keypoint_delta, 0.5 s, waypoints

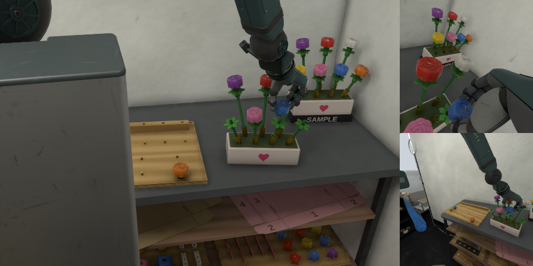R 217 468 935, -12 97 23, 89 0 45, 33, tips 15 22 124, 24 69 125, 7 70 125. Base. Camera 669, 1 51 86, 100 -2 0

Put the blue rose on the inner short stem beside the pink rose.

R511514510514500510488499496t502515497i499492498m500493498 B500500500
